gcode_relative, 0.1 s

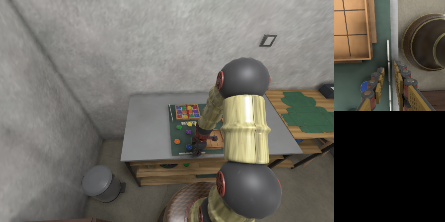R 376 -138 41, -1 0 -100, -96 26 1, 20. Base. Camera 48 166 943, 60 -20 -77, -31 -95 0

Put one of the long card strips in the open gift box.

G91 G1 X-0.4 Y-0.1 Z-0.9 A0.0 B0.0 C0.0 S0.0
